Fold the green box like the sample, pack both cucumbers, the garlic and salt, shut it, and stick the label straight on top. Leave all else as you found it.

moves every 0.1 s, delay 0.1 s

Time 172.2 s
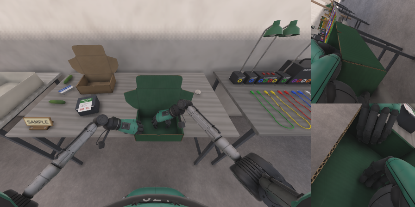C546 R509645339499600501400499508047t513517624i521579625m504579625r488581621l473583610e574594268 L473644330520590538403514519010t513462620i520436624m504438624r487438620l472436610e409595245 E500543

Lt501512503i500491501m500493501r500493501l500491500
Lt502515504i500490501r500494501
Lt501509503i501492501
Li501495501
Lr500499500
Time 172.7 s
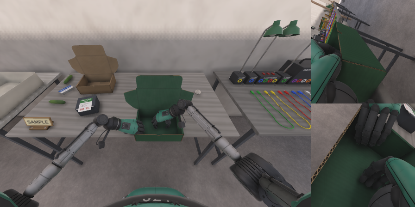C546 R509645339499600501400499508047t513517624i521579625m504579625r488581621l473583610e574594268 L473644330521590537403514519034t515476624i521423626m504431625r487430621l472427610e409595245 E500543

L500513501
Li500501500m500499500
Li500502500
hold
Li499502500
Li499502500
R503511499 L499515502
R503509499 L499517502i500502500
R503508499 L499519501
R503507500
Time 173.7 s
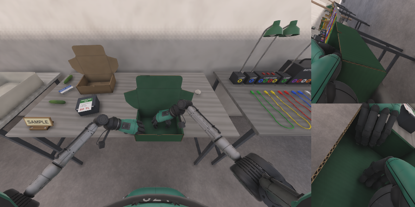C546 R509645339499600501400499508047t513518624i521580625m504580625r488581621l473583610e574594268 L473644330521590537403515519032t515476624i521427626m504430625r487430621l472427610e409596245 E500543

R502507500 L499513501
R502507500 L499502502
L500486503500499504500
Rm500501500 L501467503496497507500
Rm500501500 L502452503493495508500e496491517
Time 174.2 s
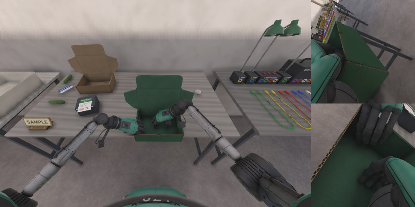C546 R509645338499600500400499508047t514518624i522579625m504579625r488581621l473583610e575594267 L473638329516593534402510517032t515476624i521427626m504430625r487430621l472427610e408594245 E500543

L503449502491495509500i500501499
L502462502492496507500i500503499
L501481502i500502500
hold
L500500501500500500500
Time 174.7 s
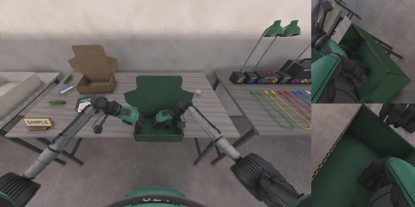C546 R509645339499600500400499508047t513518624i521580625m504580625r488581621l473583610e574594267 L473623330505597525401502511031t515476624i521430625m504430625r487430621l472427610e407591253 E500543

hold
R502506500500502500500t502496500 L496498501
R501504502504507499500t501491501i500505501m500505501r500505501l500504499 L480489501
R500501505508513497500t502484501i499513501m500512501r500512501l500509498 L462482501
R498499506511517496500t501481500i499515500m500516500r500515500l500511497e502510481 L449483501
R496498508511517496500i499516499r500511499 L445489501
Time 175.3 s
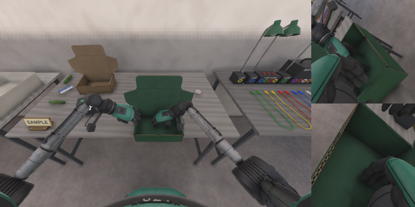C546 R509644340502600507402500519066t515506625i522586626m504588626r488589622l473590608e575596262 L463618330505597526401502511031t515476624i521430625m504430625r487430621l472427610e400587250 E500543

R496497510511517497500i499512498 L443492501
R497495515510515497500i500505500l500501500 L448493501
R498497523506509498500i500500501m500501500 L468496500
R500498532l500501500
R501499537i500498500l499503499 L500500500
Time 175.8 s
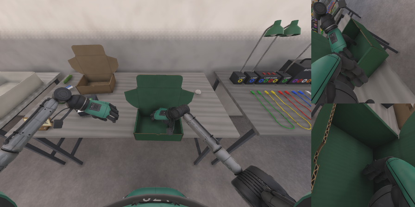C546 R508643349509598520409500541086t515497624i521599626m504597625r488597621l473595607e572597263 L441614330506596526401503511031t515476624i521430625m504430625r487430621l472427610e393581246 E500543

R501500537
R500500536e491483530
R500500535e491480530
R501499536
R501496531 L500500500
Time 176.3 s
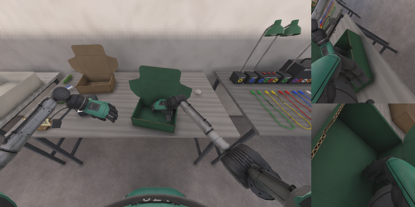C546 R508643367510598520409501541086t515497624i521597625m504597625r488597621l472598606e565588277 L441614330505597525401502511031t515476624i521430625m504430625r487430621l472427610e393581246 E500543

R500487509
R500475488
R500460481
R502449487
R509447492501501500500e513498499
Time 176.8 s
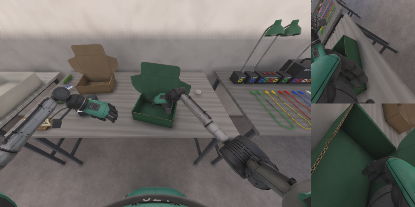C546 R508631368509597521409500541086t515497624i521598625m504597625r488597621l472598606e569587278 L441614330505597525401502511031t515476624i521430625m504430625r487430621l472427610e393581246 E500543

R519454493501501500500e516499496
R535473493502501500500
R549490494503501500500
R557501495504502499500
R558503496504502499500
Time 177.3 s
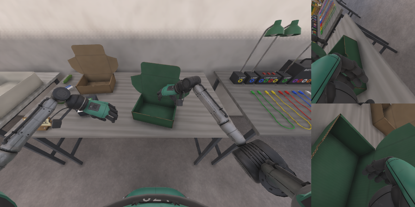C546 R524616365510596525409498542086t515497624i521598625m504597625r488597621l472598606e582588272 L441614330505597525401502511031t515476624i521430625m504430625r487430621l472427610e393581245 E500543

R557505498503502499500
R557506500503502498500
R556506503503503498500
R556507506503503498500
R555508512503502498500
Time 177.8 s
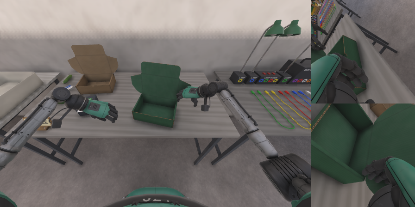C546 R553619365513594530411497546086t515497624i521598625m504597625r488597621l472598606e595586263 L441614330505597525401502511031t515476624i521430625m504430625r487430621l472427610e393581245 E500543

R553509518503502497500
R550510523503502497500
R548511527502503497500
R547511530502502497500
R542511528502502497500
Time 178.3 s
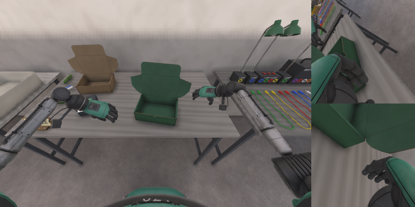C546 R579624376518593533413499549086t515497624i521598625m504597625r488597621l472598606e597581269 L441614330505597526401502511031t515476624i521430625m504430625r487430621l472427610e393581245 E500543

R526507517
hold
hold
R499499500
hold
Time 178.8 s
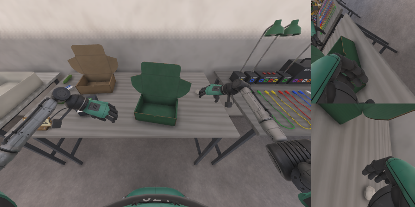C546 R588626382520592535414500550086t515497624i521598625m504597625r488597621l472598606e595578273 L441614330505597525401502511031t515476624i521430625m504430625r487430621l472427610e393581246 E500543

hold
hold
hold
R499498498 L501500498
hold
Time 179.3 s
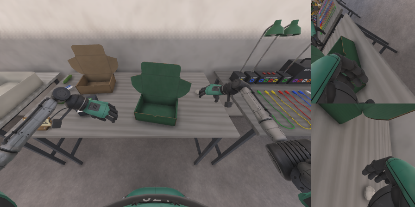C546 R587626382520592535414500550086t515497624i521598625m504597625r488597621l472598606e595579272 L441614330505597525401502511031t515476624i521430625m504430625r487430621l472427610e393581245 E500543

L500499499
hold
hold
L500500500
B502500500
B507500500
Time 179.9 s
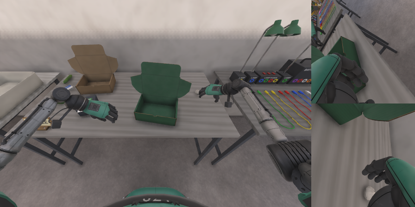C546 R587626382520592535414500550086t515497624i521598625m504597625r488597621l472598606e595579272 L441614329505597526401502511031t515476624i521430625m504430625r487430621l472427610e393581245 E500543

B515500500
B524500501
B531500501
B536500501
B539500500
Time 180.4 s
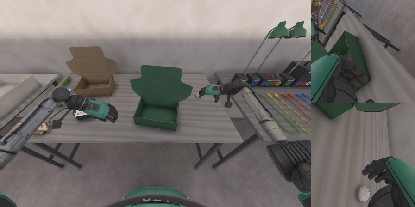C546 R587626382520592535414500550086t515497624i521598625m504597625r488597621l472598606e595579272 L441614329505597526401502511031t515476624i521430625m504430625r487430621l472427610e393581245 E500543

B541500501
B540500501
B538500501
B533500500
B528500500
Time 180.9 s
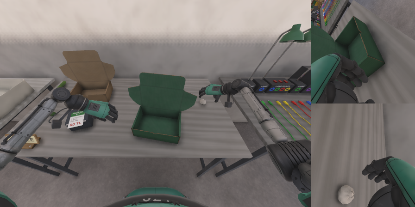C546 R587626382520592535414500550086t515497624i521598625m504597625r488597621l472598606e595579272 L441614329505597525401502511031t515476624i521430625m504430625r487430621l472427610e393581245 E500543

B520500500
B513500500
R500498498
hold
hold
